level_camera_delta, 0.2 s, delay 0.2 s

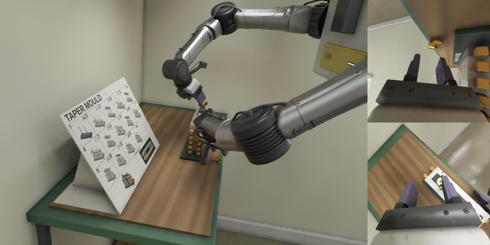R 78 345 1110, 52 70 48, 69 -1 -73, 55. L 176 480 938, 40 77 50, -78 0 62, 38. Base. Camera 542, 3 38 92, 100 -8 0

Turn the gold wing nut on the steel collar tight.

R504500536500497501499 L500500501500500500500 B500500500
